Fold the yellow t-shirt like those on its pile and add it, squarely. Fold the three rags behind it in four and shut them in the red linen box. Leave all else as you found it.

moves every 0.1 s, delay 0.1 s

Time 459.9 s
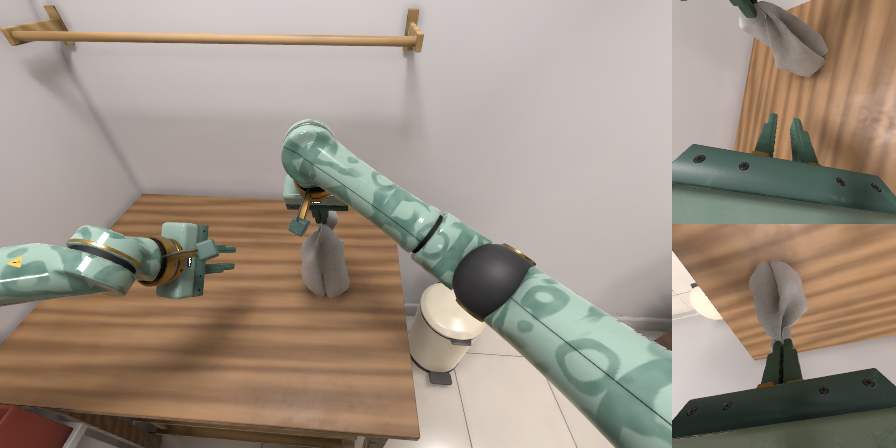C543 R491602360502592539400499506002e547573299 L449605339534570563494568427020e371547267 E500543

R497513479 L494501503
R497512479 L494501503
R497513478 L494502503
R498513478500500499500 L495502503
R498513478 L495501502
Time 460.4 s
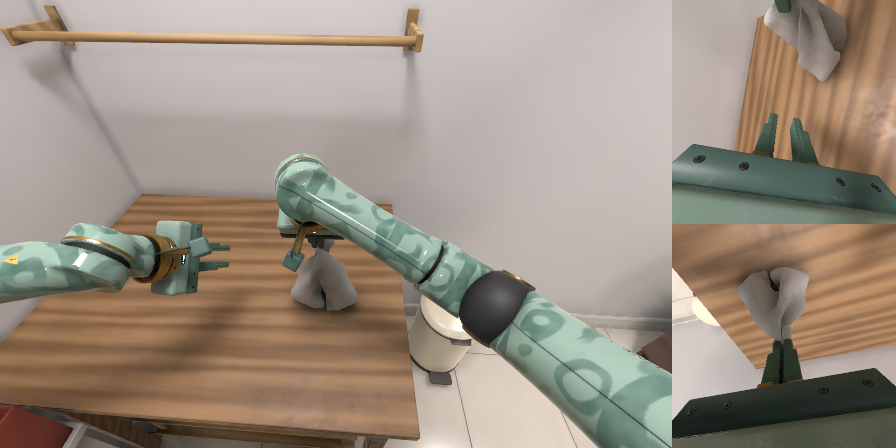C543 R490609349502592539400500506002e550581296 L446606341534570563494568427020e370547266 E500543

R498514478 L495501502
R498514478 L496501502
R498513479 L497501502
R498514479 L496500502
R499515479 L496500501
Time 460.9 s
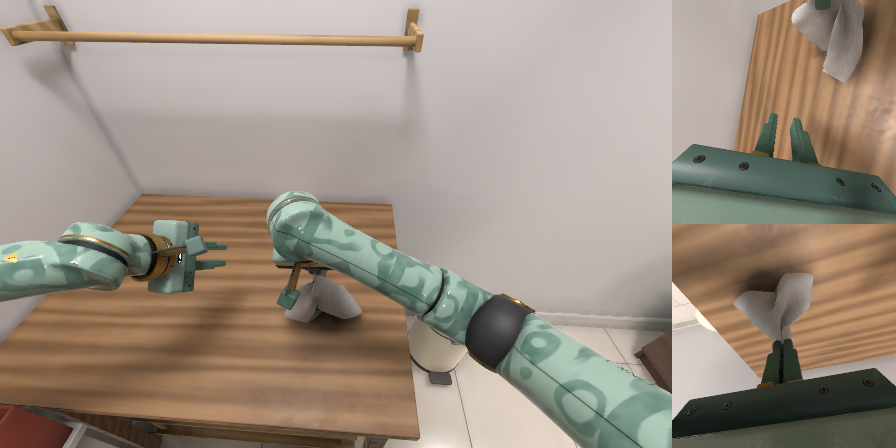C543 R489616338502592539400500506002e551588291 L444607343534570563494568427020e369547265 E500543

R499515480499500500500 L497500501
R499515480 L498500501
R499516480498500500500 L498500501
R499517480498500500500 L497500501
R499517481 L497500501
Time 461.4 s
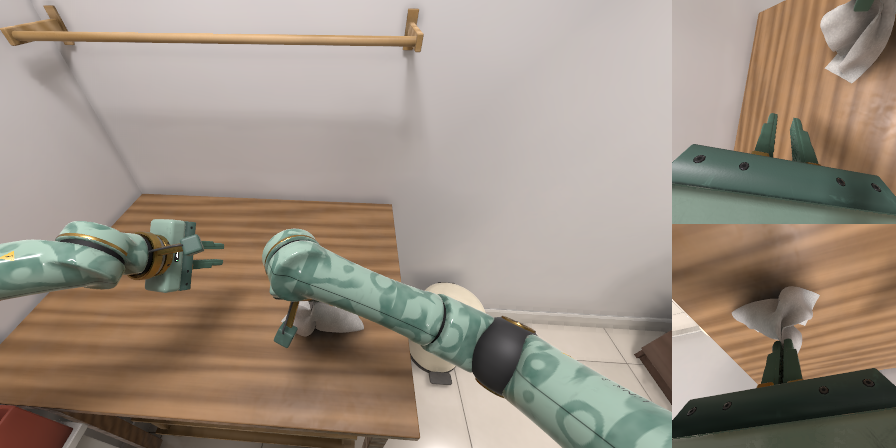C543 R488625327502593537400500506002e553594287 L442607343534570563494568427020e369547265 E500543

R499517481498500500500 L498500501
R499517481 L498500501
R500517481 L498501501
R500517480498500500500
R499516480497500500500 L499500500
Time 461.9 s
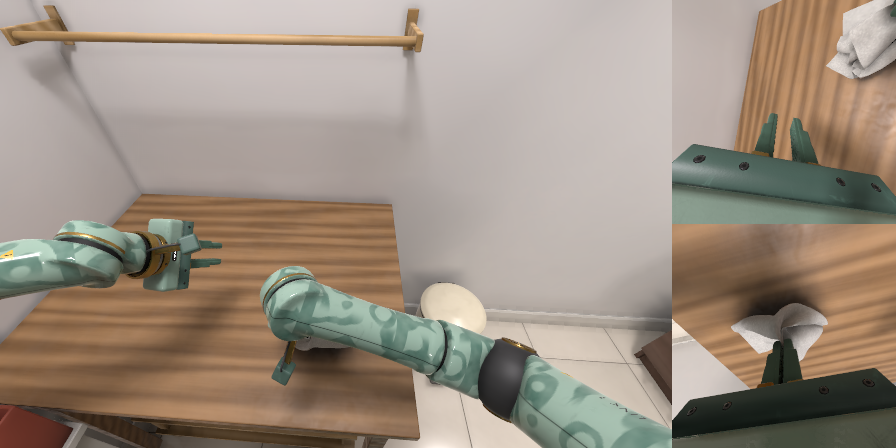C543 R488634317502594535400500506002e555599282 L441607344534570563494568427020e369547265 E500543

R498516480497500500500 L498500501
R499516480497500500500
R499517479496500500500 L499500500
R499517480496500501500 L499499500
R499516480497499501500 L499500501
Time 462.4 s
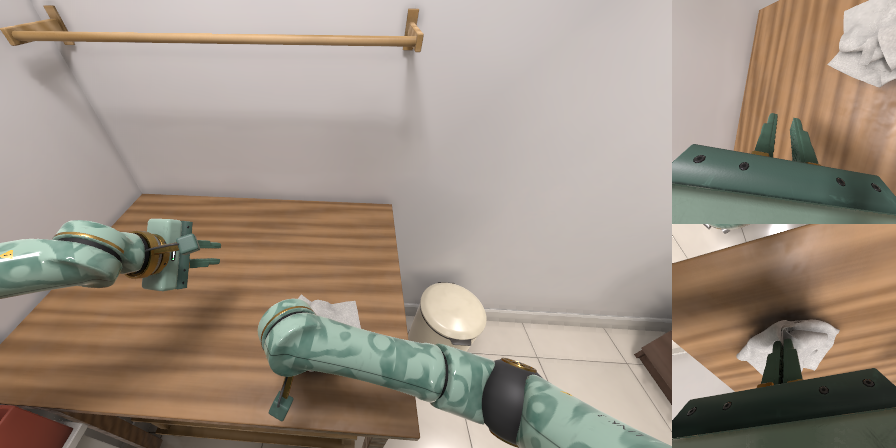C543 R487643307502596529400500506002e555603277 L440608344534570563494568427020e369547264 E500543

R499516480497499500500 L499500501
R500515480497500500500 L499500500
R500509487
R500503495499500500500
hold
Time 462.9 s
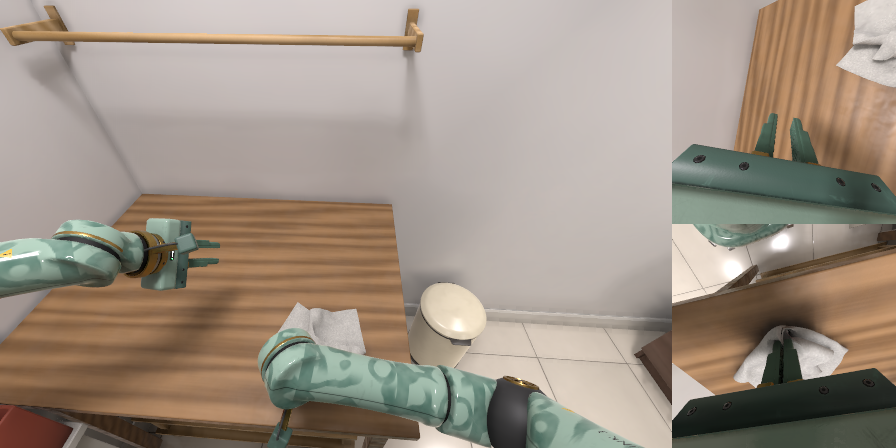C543 R487649300501597525400500506002e556606273 L440608345534570563494568427020e369547264 E500543

hold
hold
R500500500500500500526 L500499500500500500508
hold
hold
hold
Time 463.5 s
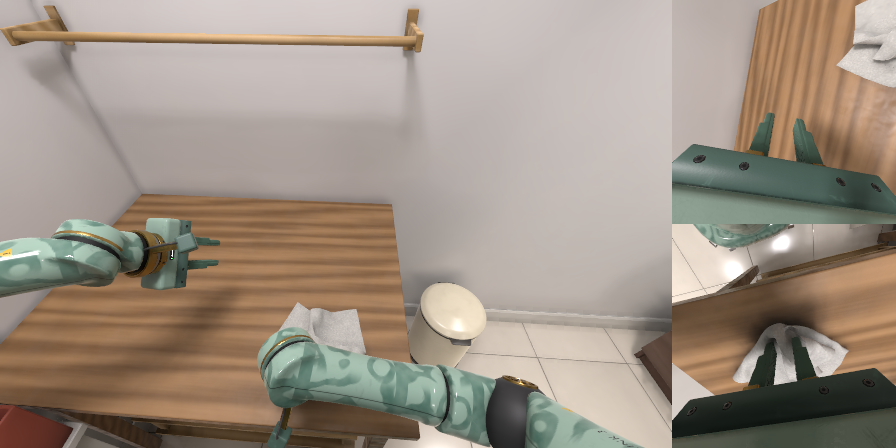C543 R486649300502597525400500506028e556605273 L439608345534570563494568427028e369547264 E500543

hold
hold
R500494499 L501501499
R500477499 L505504499
R500465500500502501500 L508507499499500500500
R500469501498506502500 L510509498497502500500
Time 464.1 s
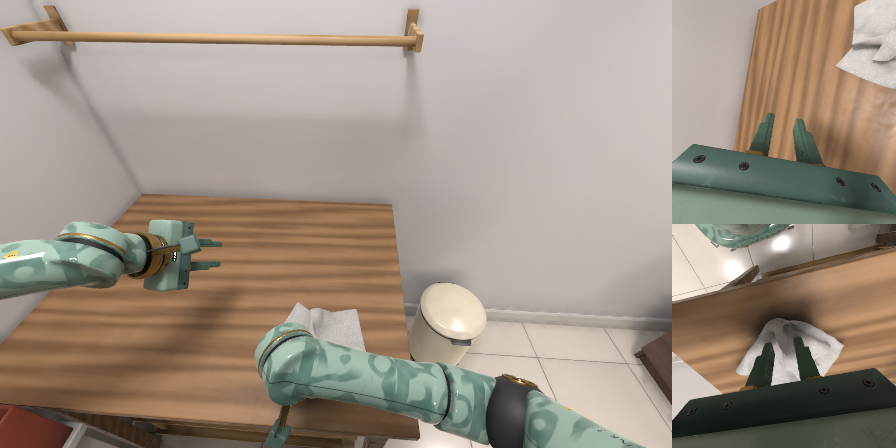C543 R487643300501597525400500506028e555605274 L441609345534570563494568427028e369547265 E500543

R501479502496510503500 L510510497494503501500
R504485504495514504500e501495508 L510510497491504501500
R507488507495517504500e507489515 L511510497489505501500e510490517
R509490510495517505500e513485519 L511510497489506501500
R510491512494517505500e515485518 L511509497490506502500
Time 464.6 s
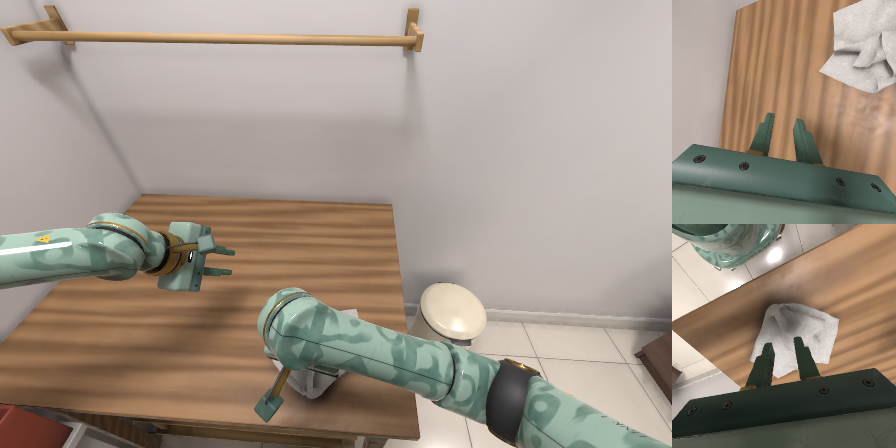C543 R489633302499599517405494531028e557601280 L447615343537579548487556418028e374545273 E500543

R512493514494517505500 L511510496489505502500
R513493516494517505500 L512509496489505501500
R514494517494517505500 L512510496489505501500
R514495518495517505500 L512511496489506502500
R513497518495517505500 L512512496489506502500
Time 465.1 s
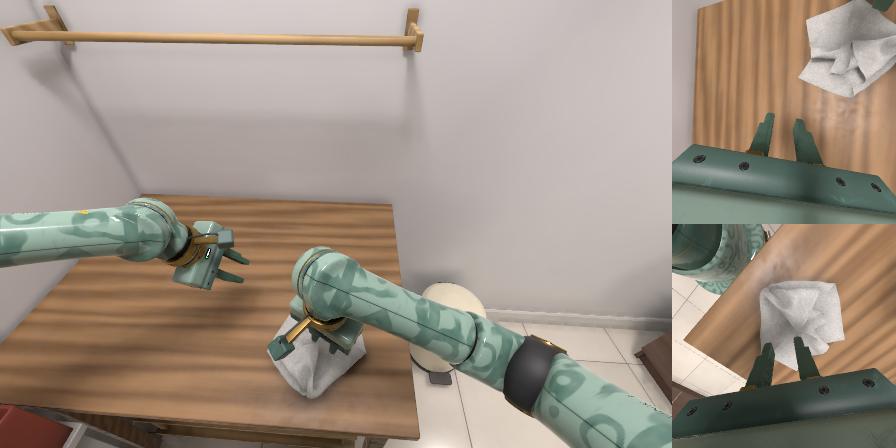C543 R495630310494600508418491557028e563597283 L452620342539587530479540411028e379543280 E500543

R512497517495517505500 L513512496490505501500
R511498516494517505500 L514512496490505501500
R510500516494517505500 L515513496490506502500
R509504516495517505500e504503496 L516514496491506503500
R508507516495517505500e502506494 L518516496493506503500
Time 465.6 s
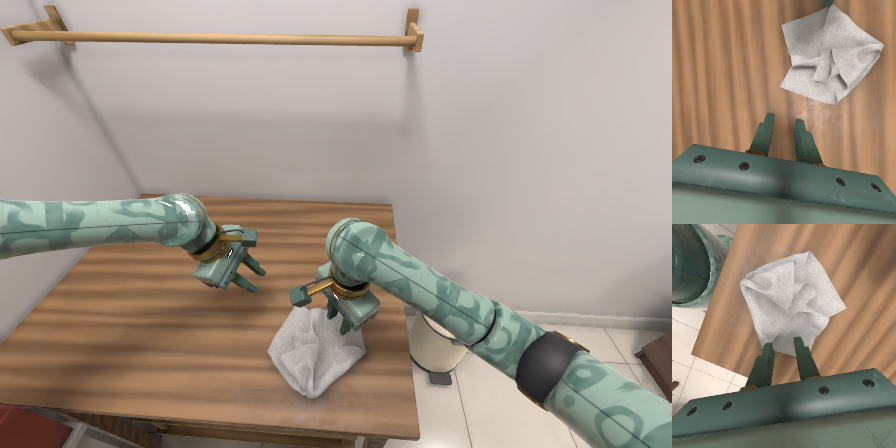C543 R501629320485599500443491582028e568596284 L460627340537593508467521408028e391546291 E500543

R508511516495517505500 L519517496493506503500
R507514516495517505500 L520518497493506503500
R507517517495517505500 L522519497493506503500
R507519517495517505500 L524520496493507503500
R507521517495517505500 L524521496493507503500e536514514
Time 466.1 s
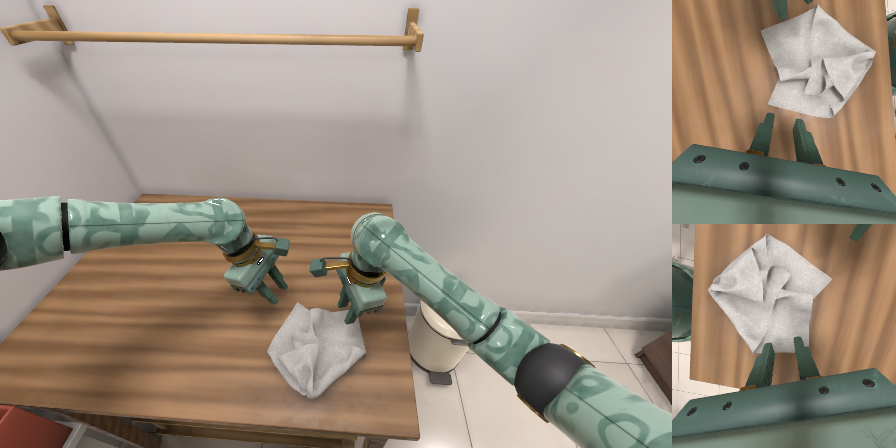C543 R505637329476597496472497596028e568599281 L471637338532594491456507411028e405553299 E500543

R506519516495515505500 L521519496494505503500
R504512509498509503500 L513511498497503502500
L504503499499501501500
hold
hold
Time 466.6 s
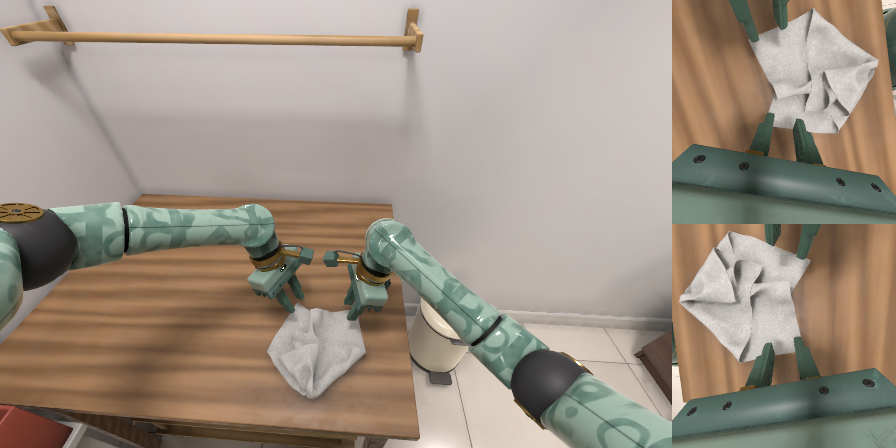C543 R507643334471595496486500599028e568600280 L477643337528595484451500413028e415557302 E500543

R500499500500500500500
hold
R500504500500500499500 L500504500501500501500
R501511500500500497500 L499511500501501502500
R502516501500500496500 L499516500502501503500
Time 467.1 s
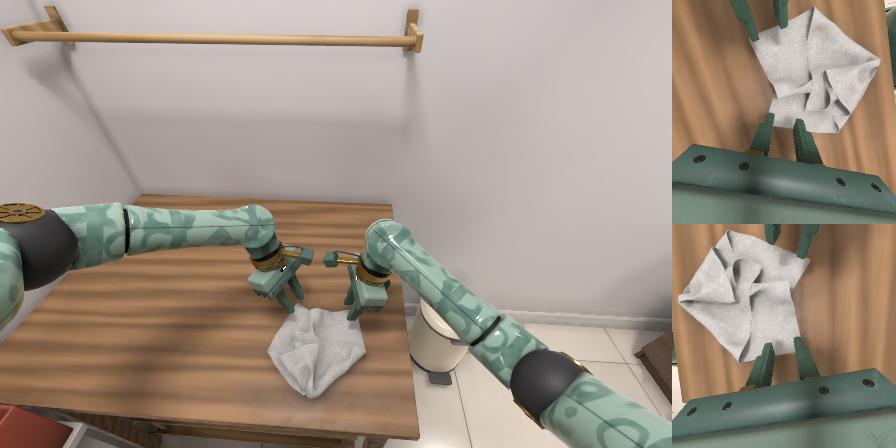C543 R507645334472596496486500599028e567600280 L477645338527595485451500413028e415558302 E500543

R501516501501500496500 L499517500502501503500
R501515500501500497500 L499516501502501503500
R502515500501500497500 L499516501502501503500
R502511500501500497500 L499512500
R501505500 L500505499501500501500
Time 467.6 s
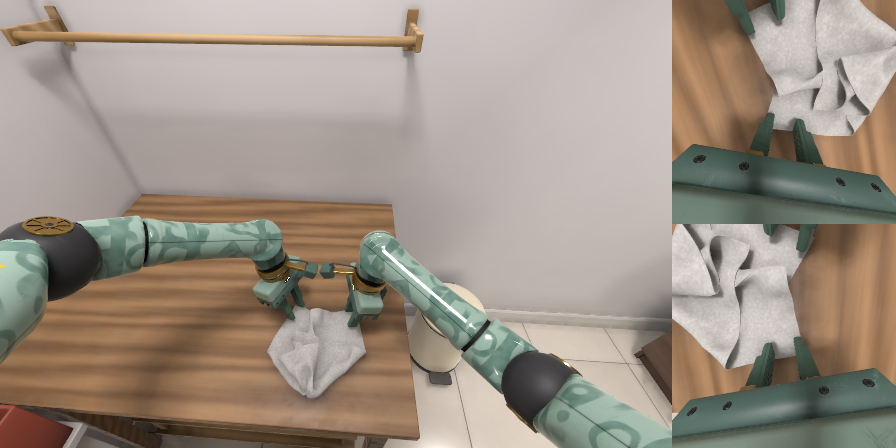C543 R508653334478597497486500599028e565601279 L476653338522597487449500414028e419562302 E500543

hold
hold
L500499500
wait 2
R500499499 L500499500
hold
R500499499
hold
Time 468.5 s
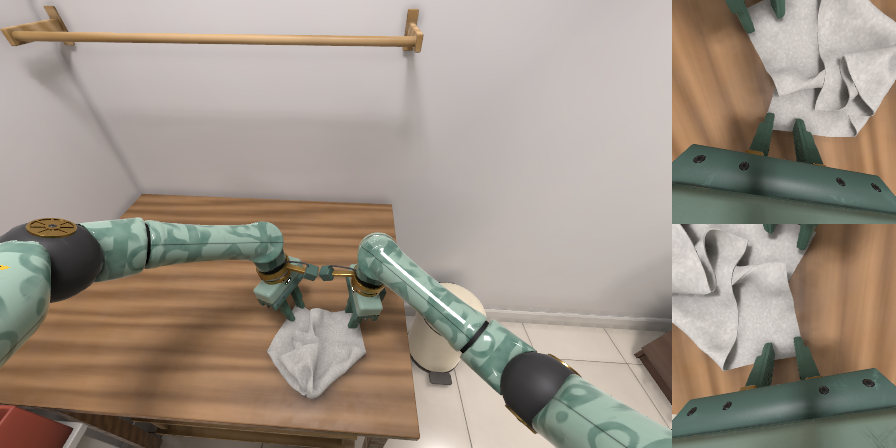C543 R508653334479598497486500599028e565601279 L476653338522597487449500414028e419562302 E500543

hold
R500501500 L500501500
R500503500 L500503500
hold
R500501499
L500500500
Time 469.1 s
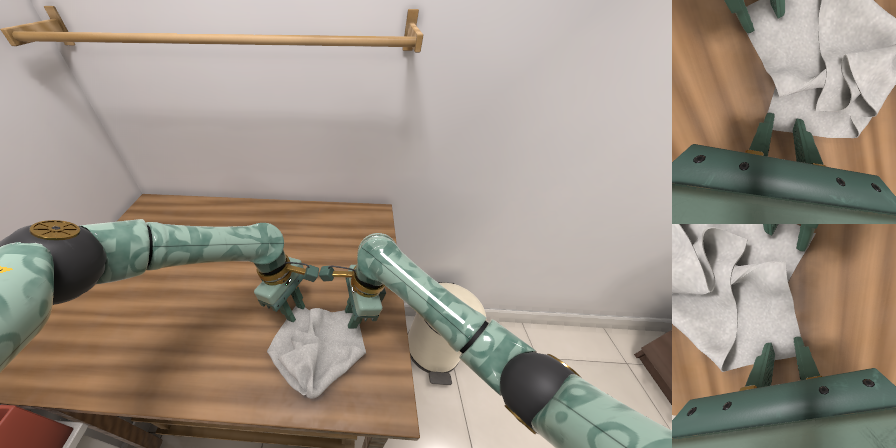C543 R508654335479598497486500599028e564601279 L476654338522597487449500414028e419563302 E500543

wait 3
L500501500
hold
hold
R500501499499500500497 L500501500500500500497
R500501499499500500496
R500501499500500500508 L500501499500500500497
R500501499500500500497
L500501499500500501497
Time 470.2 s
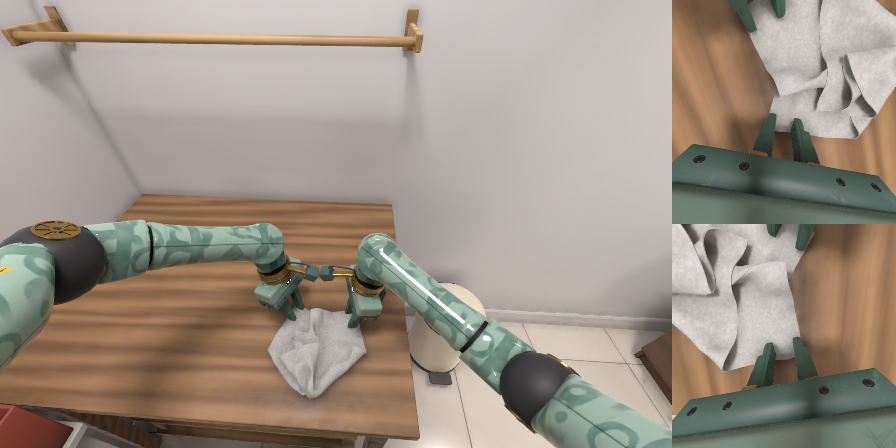C543 R508654334479598497486500599026e564601279 L476654338522597488449500414022e420563302 E500543

R500501500500500500497
L500501500500500500497
R500501499500500500497
L499501499500500500497
R500501499499500500497
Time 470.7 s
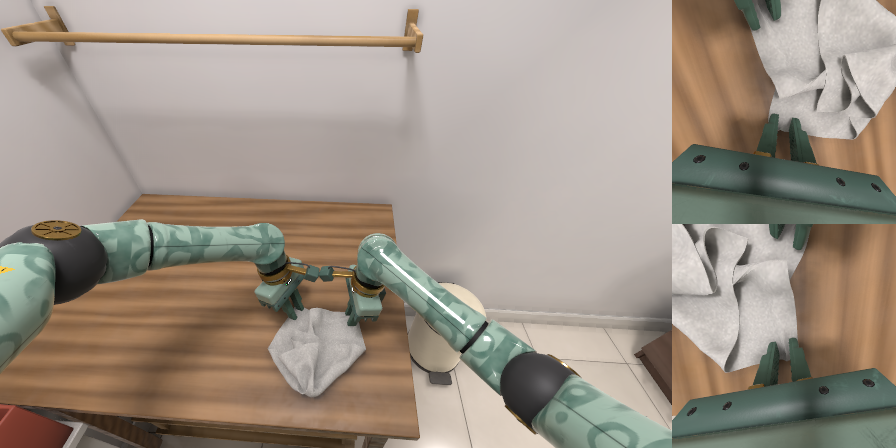C543 R508654334479598498486499599016e564601279 L476654338521597488449500414014e420563302 E500543

L500501499500500500497
R500501500500500500497
L500501500499500500497
R501501499500500500497
L500502499500500500497
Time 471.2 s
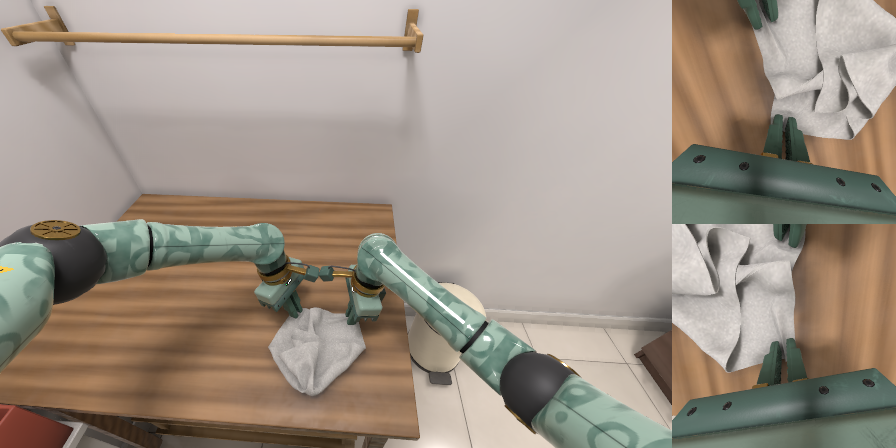C543 R508654335478598497486500599010e564601279 L476654338521597488449500414007e420563302 E500543

R500501499500500500497
hold
hold
R500501500499500500508
hold
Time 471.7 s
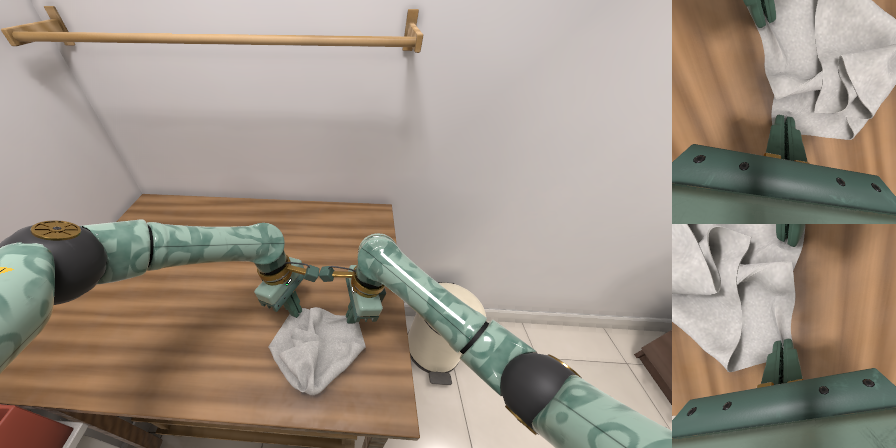C543 R508654334478598497486500599003e564601280 L476654338522597488449500414002e420563302 E500543

hold
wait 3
R500501499500501500504 L499501499500500500497
hold
R500501500500500500500
L500502499499500500504
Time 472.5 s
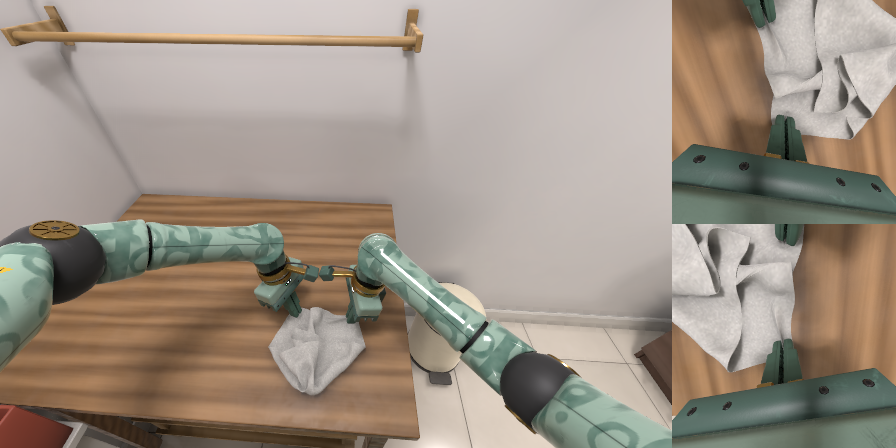C543 R508654334478598497486500599003e564601279 L476654338522597488449501414002e419563302 E500543

hold
hold
hold
hold
R503490499500503500500 L496489499500495501500e492486502
R505478498500505499500 L491476498500489502500
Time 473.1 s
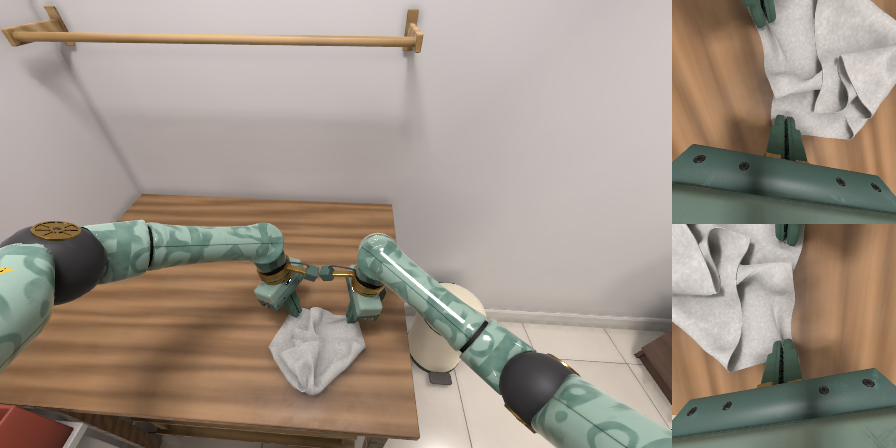C543 R508652334478598497488500599003e565601279 L476653338522597488452500412002e419561302 E500543

R506470498500506499500 L489468498501486501500
R505468497500506499500 L490467496500487501500
R506469497501505499500e508496502 L490469496500488501500
R507470498501505499500 L490469496501489501500
R507470497501505500500 L490469495501489501500
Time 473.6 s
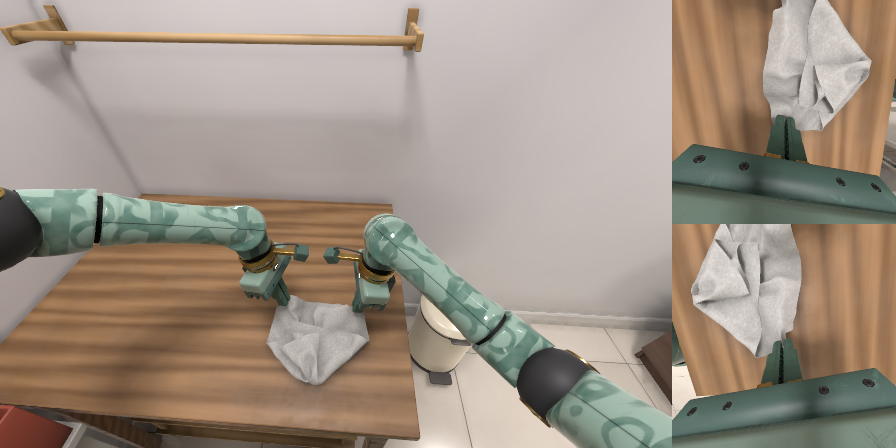C543 R511636333479598501498499600003e570599281 L470636337522597495473501404002e408547301 E500543

R507469496502504500500 L489469495501490501500e485472494
R507468496502504500500 L490468495502490501500
R506468496501504499500 L491468494502491501500
R504467496501503499500 L494468494501492501500
R503468496501502500500 L495469495501493501500
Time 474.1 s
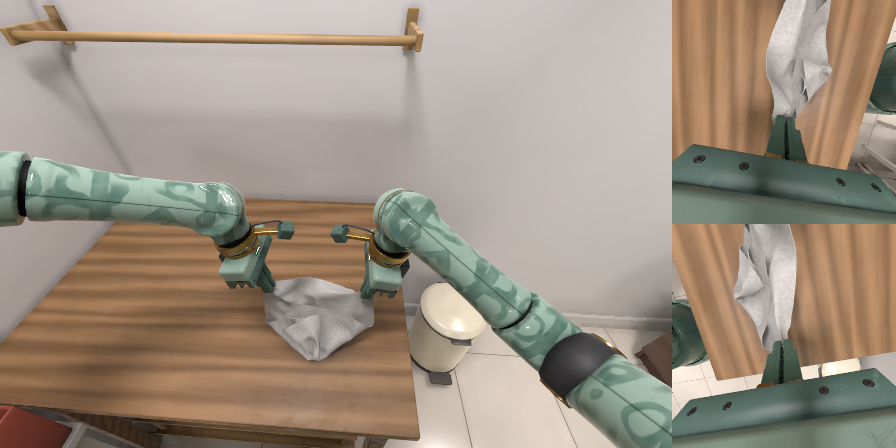C543 R514622331480598505504496600003e576594284 L465622334521598502489504401002e401535298 E500543

R503468496501502500500e509482512 L497468495
R502467496501501500500e507480512 L498468495501499500500
R501467496 L499468495501500500500
R501467496501500500500 L499468495501500500500
R501467496501500500500 L499468495501500500500
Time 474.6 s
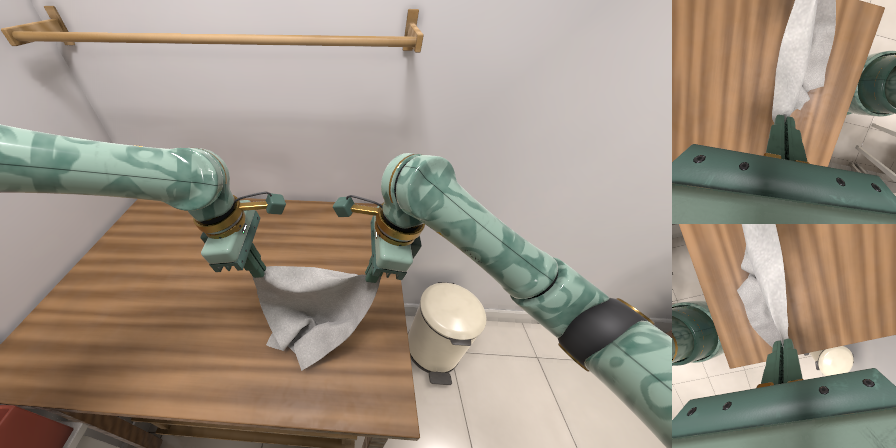C543 R515604329480598508506493600003e582582292 L464604332520598505494507400002e396523292 E500543

R501467495501500500500 L499467495501500500500
R500467495501500500500e505475512 L499467495501500500500e497480490
R500467495501500500500e504474511 L499467495501500500500
R500466496501500500500e504472510 L499467495501500500500
R500468496501500500500 L500469496501500500500
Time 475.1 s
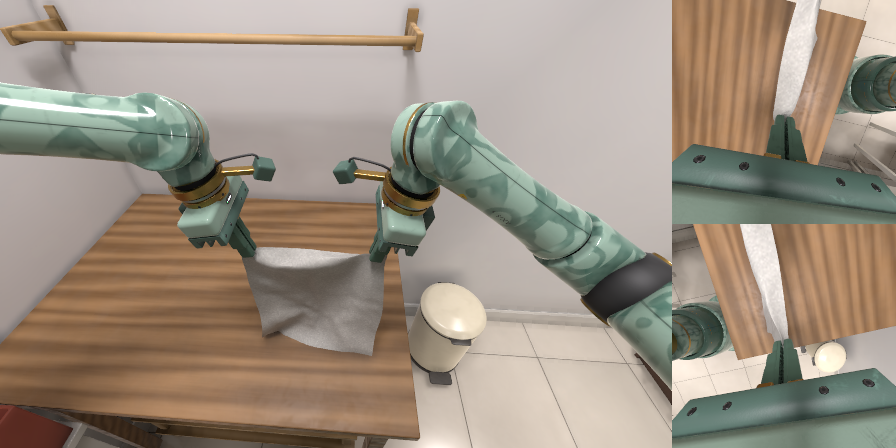C543 R516586326481598510506491599003e585567298 L463586329521597508494509401002e393513286 E500543

R500480497501500500500 L500480498
R500493498 L500493499
R500499500
hold
hold
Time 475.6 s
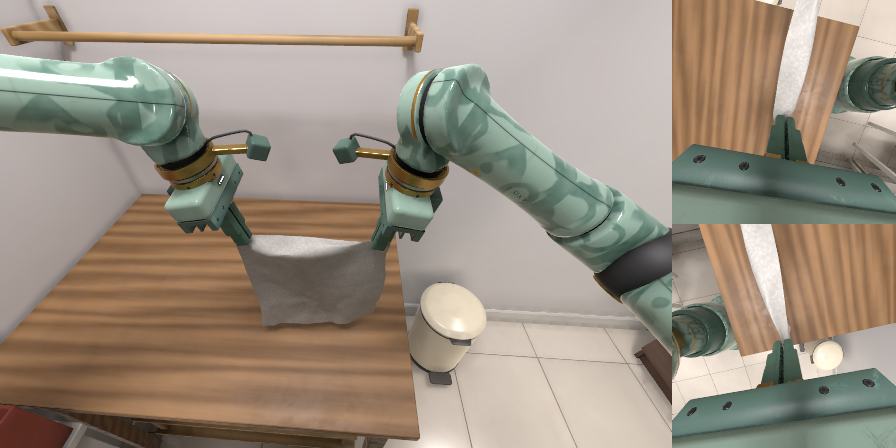C543 R515581325481598511506490599003e586563299 L463582329521598508494509401002e393511285 E500543

hold
hold
hold
hold
hold
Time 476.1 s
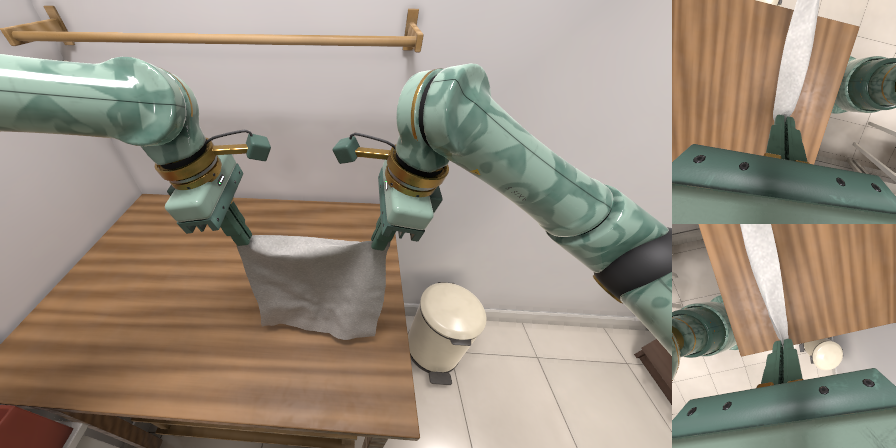C543 R515581325481598511506490599003e586563299 L463582329521597508494510401002e393511285 E500543

hold
hold
hold
hold
hold
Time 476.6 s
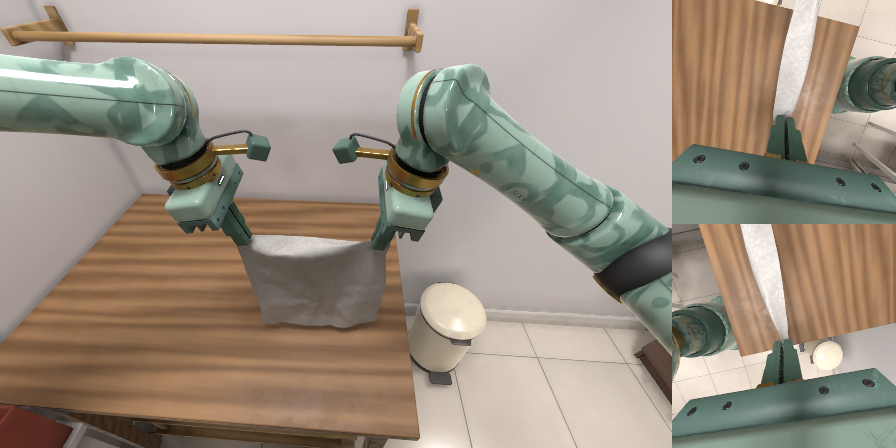C543 R515581325481598511506490599003e586563299 L463582329521597508494510401002e393511285 E500543

hold
hold
hold
hold
hold
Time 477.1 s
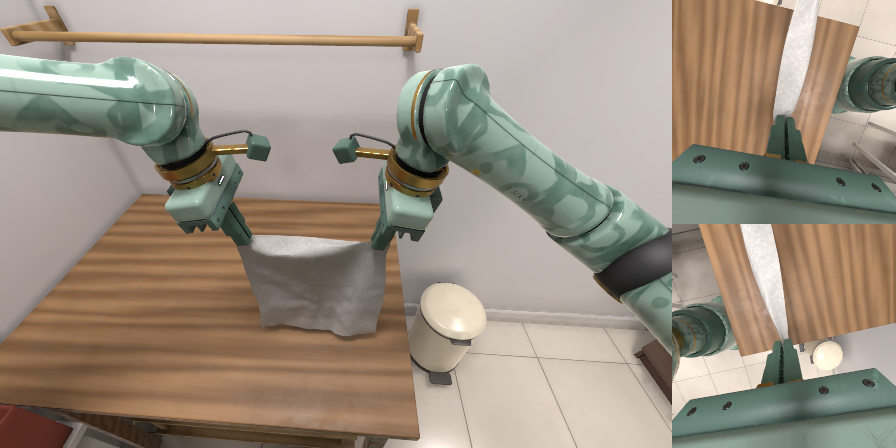C543 R515581325481598511506490599003e586563299 L463582329521597508494510401002e393511285 E500543

hold
hold
hold
hold
hold
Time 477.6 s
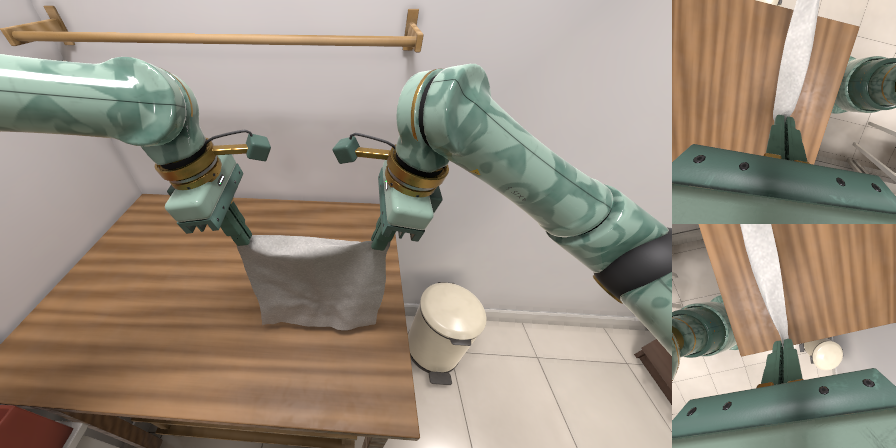C543 R515581325481598511506490599003e586563299 L463582329521597508494510401002e393511285 E500543

hold
hold
hold
hold
hold
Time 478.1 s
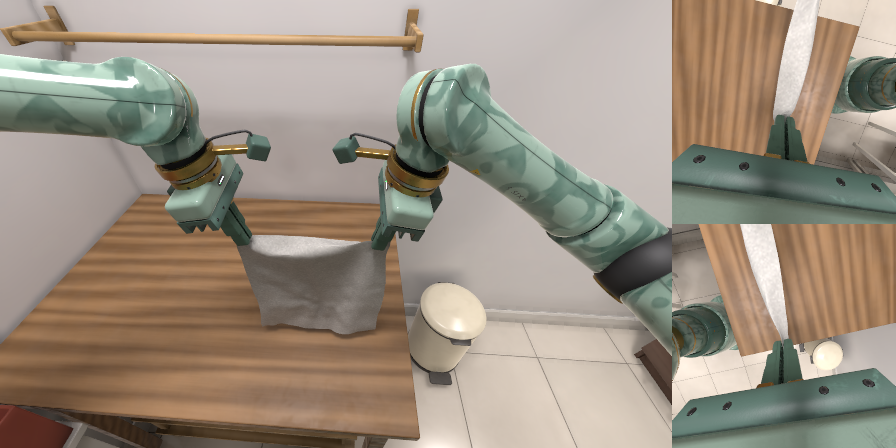C543 R515581325481598511506490599003e586563299 L463582329521597508494510401002e393511285 E500543

hold
R500511500 L500510501
R500521502 L500521502
R500524504 L501524504
R500520507e495521494 L501520507
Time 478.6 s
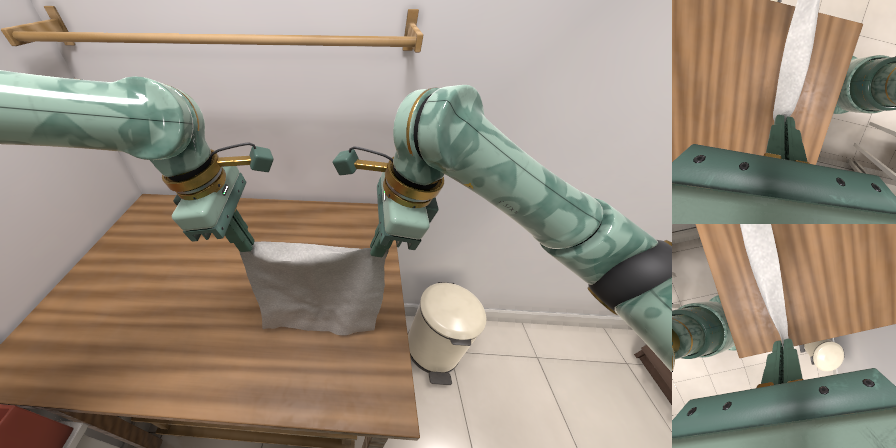C543 R515588326481598511506490599003e585569297 L464588330521598508494509401002e394515287 E500543

R501516511e492518495 L501516511
R501514516e491515496 L500514516
R502511521e489511498 L501511522
R501511524 L501511525
R502511525 L502511525
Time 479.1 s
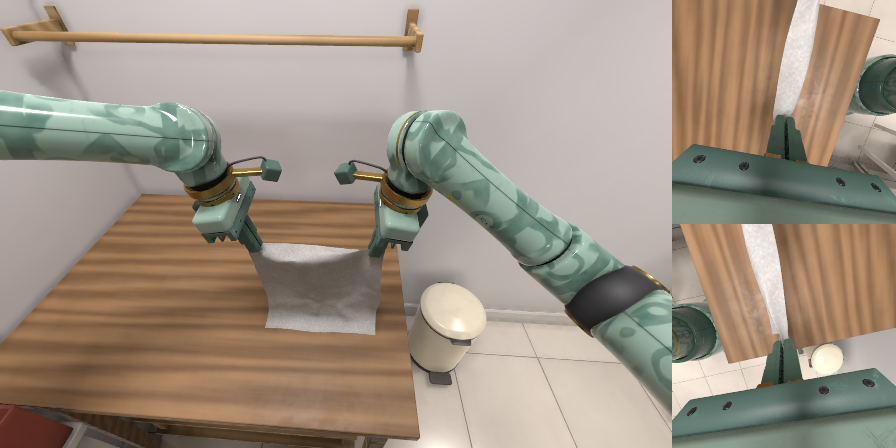C543 R516595335481598511506490599003e582575296 L464595338521598508494509401002e397519291 E500543

R501512524 L502511524
R501512522502500500500 L501511523502500500500
R501513521 L501512522503500500500
R501513521502500500500e484511497 L501513521
R501513521503500500500 L501513521502499500500
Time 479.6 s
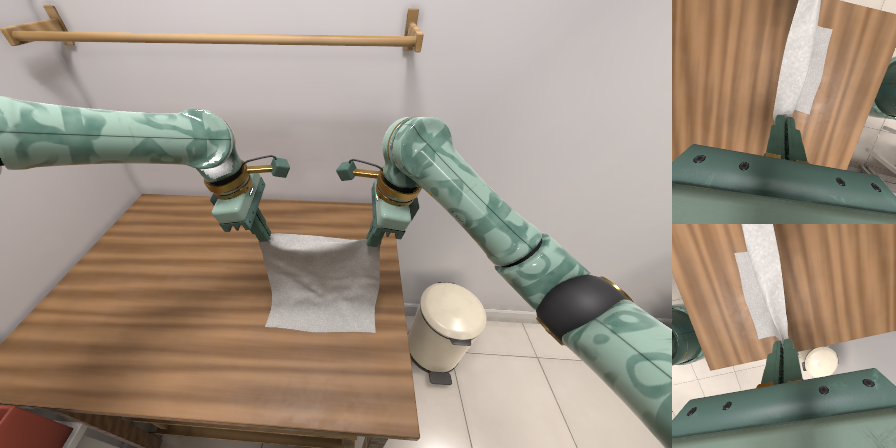C543 R517602348480597512506489599003e573580295 L465602351521597509494511401002e404527298 E500543

R501514520 L501513521503499500500
R501514519503500499500 L501514520e512510507
R502514519 L501515519502500500500
R502515519503501500500 L501515519502500500500
R501516518 L501516519503500500500
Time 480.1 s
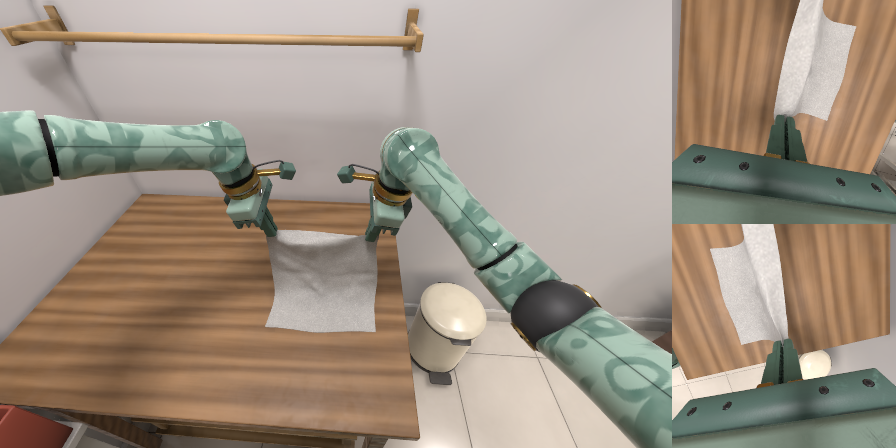C543 R518609358481597514506486599003e567582295 L465609361521597512494514401002e409532301 E500543

R500517517503500500500 L501517518503500500500
R501517517503500500500 L501517517503500500500
R501517517503500500500 L501518516503499500500
R501518516503500500500 L501519516503499500500
R501517515504500500500 L501518515503500499500
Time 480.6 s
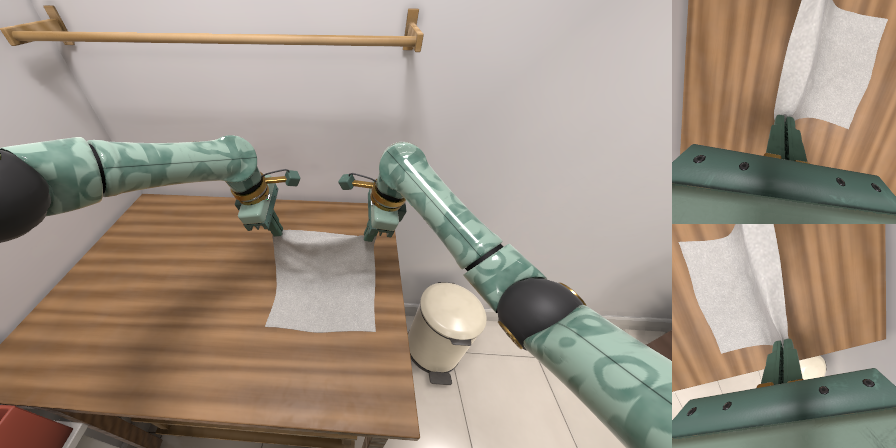C543 R518620368481597518506482598003e562582296 L466620371521596517494518402002e417543304 E500543

R500511509 L500511509
L500504502
hold
hold
hold
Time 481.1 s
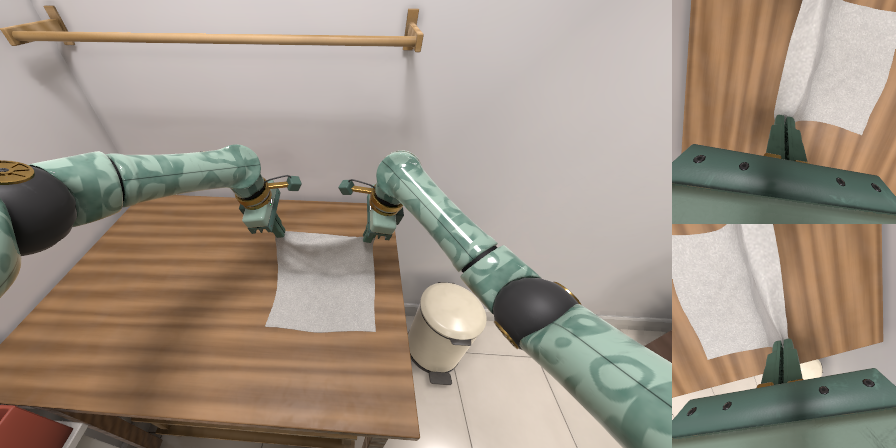C543 R518623370481596521506480598003e562582296 L466623374521596518494520402002e419546305 E500543

R500499500
hold
R500499500
hold
R501501496502500500500 L500501496502500501500
R502503488505500499500 L499503488506500500500
R502505481508500499500 L498504481509500500500e476485493
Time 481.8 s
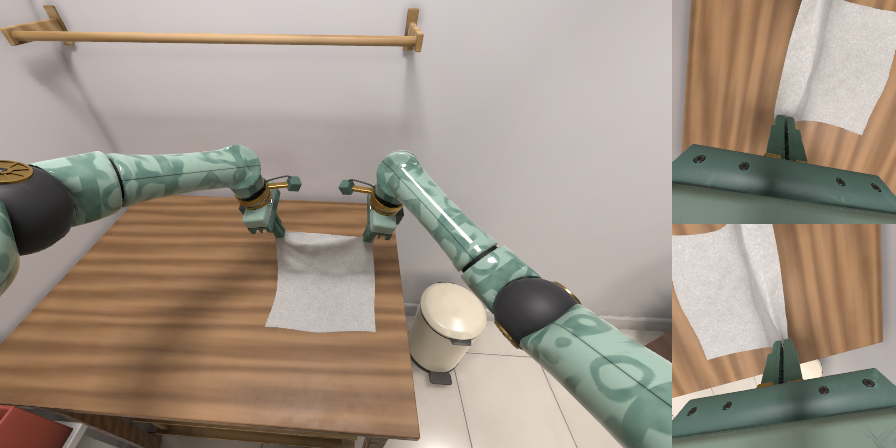C543 R518623369481596523506478597003e564585293 L466623372521596520494522403002e416545304 E500543

R500506479509500500500 L498505479509500499500e479484493
R499508479509500500500 L499507479508500499500e483491494
R499510480508500500500 L499509480508500500500e482500493
R499511481508500499500 L498510480508500500500e483505493
R499511482508500499500 L499511481508500499500
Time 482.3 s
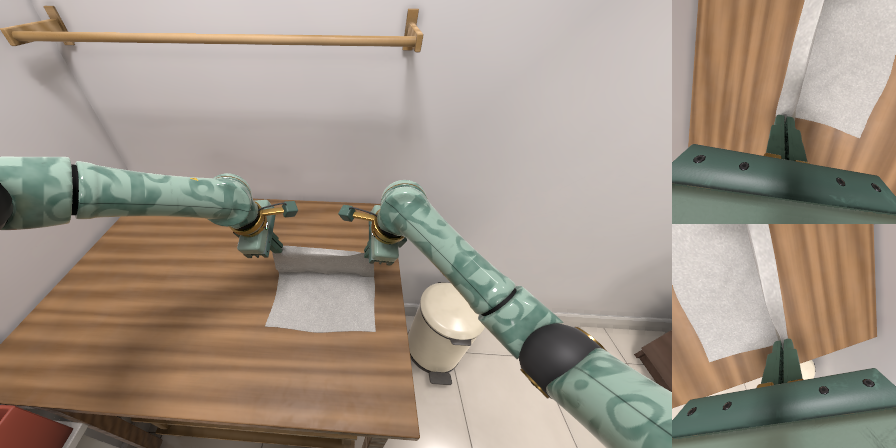C543 R518627359482591537506463593003e573596283 L465627362522591535494537407002e406541300 E500543

R499511482508500499500 L499511482508500499500
R500512482509500500500 L499512482509500500500
R500513483509500500500 L498512483509500500500
R500514483509500500500 L498512484510500499500
R500514483509500499500 L498513484510500499500
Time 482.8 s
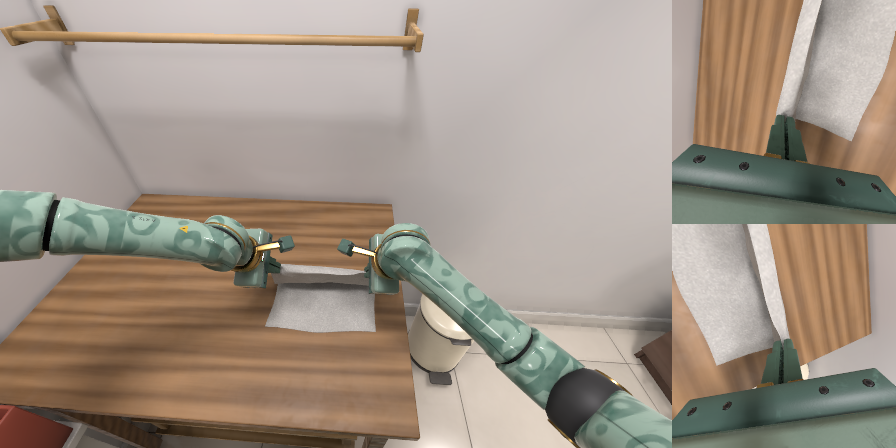C543 R518633350483584551505449586003e579604272 L465634353523585548494550414002e398549296 E500543

R499514484510500499500 L498514485510499500500
R500515485509500499500 L498515486509499500500
R500516486508500500500 L499515487508500499500
R500517487507500500500 L499517487508500499500
R500518487507500499500 L499518487508500500500
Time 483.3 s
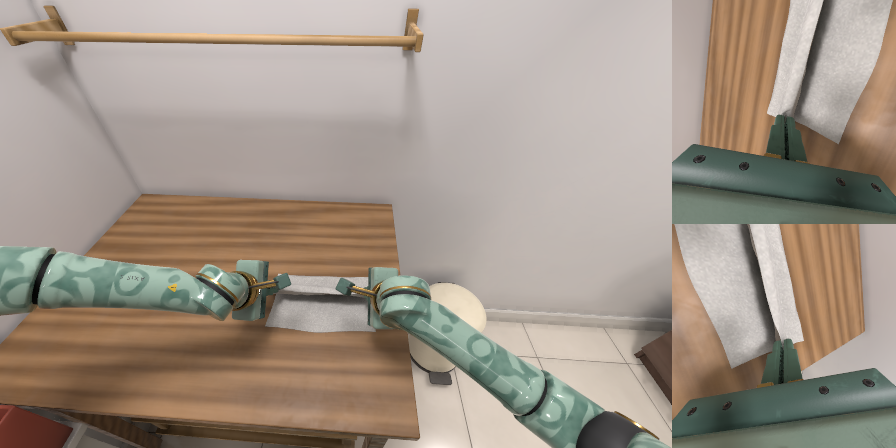C543 R517642342484576563505437577003e583608261 L464642345524576560496563423002e393562289 E500543

R499518487507500499500 L499518488507500500500
R500519489507500499500 L498519489507500500500
R500516492506500500500 L499515492506500500500
L499508495
hold
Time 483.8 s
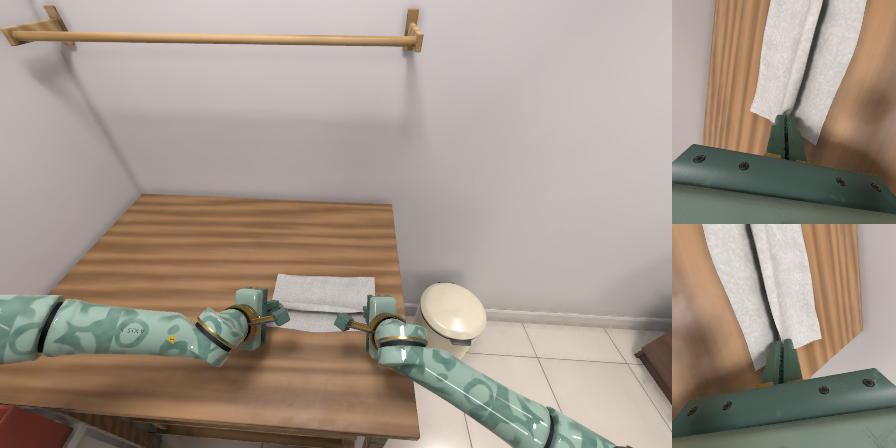C543 R517650337484568571504428570003e584611255 L464650340524568569496572430002e393572284 E500543

hold
hold
R501499497 L500498498
R500498495 L500498496e499497501
R500498496 L499498496
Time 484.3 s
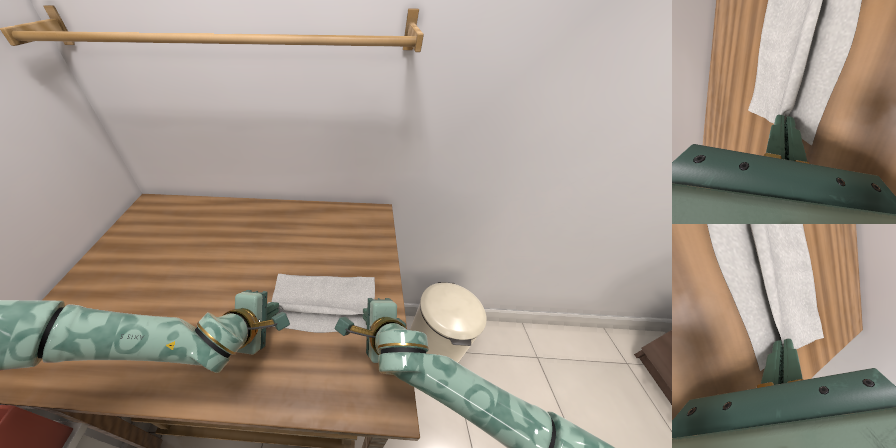C543 R517650336484568571504428570003e584611254 L464650339525568569496572430002e392572284 E500543

hold
hold
hold
R501499499500500499518 L500499500500500500518
hold
hold
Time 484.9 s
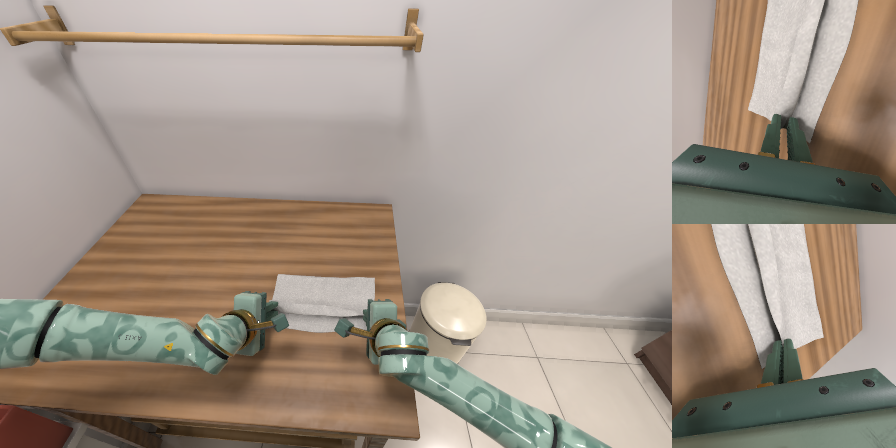C543 R517650335485568571504428569020e584611254 L464650339525568569496571430020e392571284 E500543

hold
hold
hold
R499498496 L500497496
R499493490 L499492490
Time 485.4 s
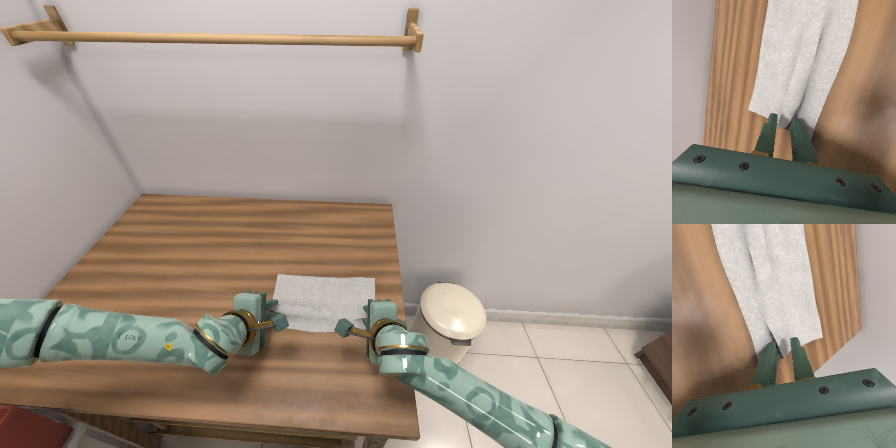C543 R517650335485568571504428569020e584611254 L464650339524568569496572430020e392571284 E500543

R500488487499500501500 L499488487
R501486487497500501500 L498486487498500500500
R502485489495500500500 L498486489495500500500
R503485490494500500500 L496485490493500501500
R503485490493500500500 L495484491492500501500
